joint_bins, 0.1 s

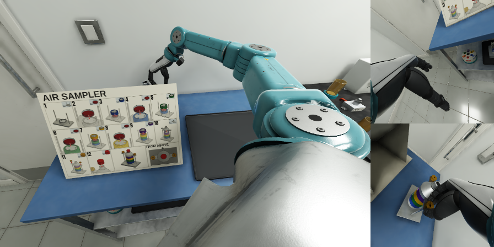R joints 87 66 -76 67 106 -62 -37, 570 -464 1002, 0 0 -100, 84 54 0, 21, tips 15 28 124, 21 65 125, 5 64 125. L joints 5 10 -13 144 0 -107 16, 364 196 892, -6 0 -100, -100 0 6, 96, tips 15 12 123, 21 -106 124, 4 -106 125. Torso joints 304. Base. Head -53 46. Camera 118 -64 1361, 42 -55 -72, -80 -61 0

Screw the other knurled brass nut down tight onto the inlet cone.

129 134 124 144 107 138 170 48 128 131 127 127 128 128 128 130 128 128 128 128 128 128 128 128 255 128 128 128 128 128 128 128 128 128 128 128 128 128 128 128
